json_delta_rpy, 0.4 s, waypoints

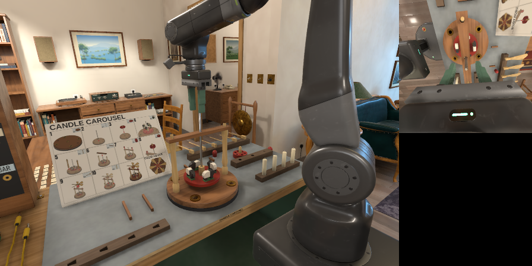R 471 89 1184, 0 0 -100, 100 1 0, 46. Base. Camera -129 443 1319, 82 -49 -31, -53 -85 -4

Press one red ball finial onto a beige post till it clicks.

{"arm": {"position": {"x": 2.2, "y": -94.4, "z": -3.8}, "rotation": {"roll": -0.2, "pitch": 0.2, "yaw": 0.0}}, "base": {"forward": 0.1, "left": 0.0, "turn_left": 0.0}}
